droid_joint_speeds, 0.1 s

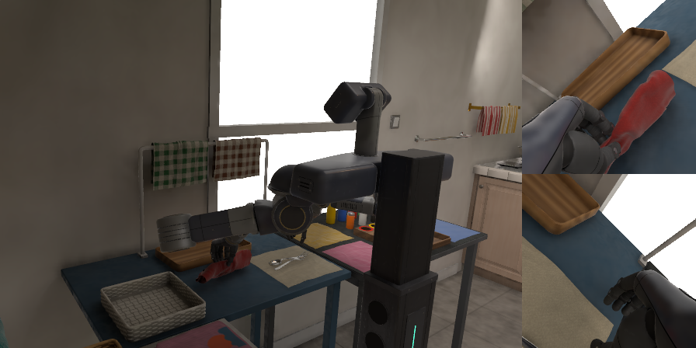R joints 60 62 -88 89 49 -55 22, 567 -255 52, 2 0 -100, 98 18 2, 48, tips 15 16 124, 21 78 126, 4 78 125, -13 78 121, -27 80 109. L joints 53 76 -110 114 27 -61 76, 480 148 70, 10 -1 -99, -99 10 -10, 0, tips 19 -44 122, 23 -60 126, 4 -56 125, -13 -55 121, -28 -53 109. Torso joints 564. Base. Camera -689 894 706, 78 -59 -22, -59 -80 4

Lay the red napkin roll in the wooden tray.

[0.00, 0.00, 0.00, 0.00, 0.00, 0.00, 0.00, 0.50, 0.000, 0.000, 0.000, 0.000, 0.000, 0.000, 0.000, 0.000, 0.000, 0.000, 0.000, 0.000, 0.000, 0.000, 0.000, -0.03, 0.07, 0.07, -0.04, 0.05, 0.07, -0.09, 1.00, 0.000, 0.000, 0.000, 0.000, 0.000, 0.000, 0.000, 0.000, 0.000, 0.000, 0.000, 0.000, 0.000, 0.000, 0.000, 0.000, 0.000, 0.000, 0.00]
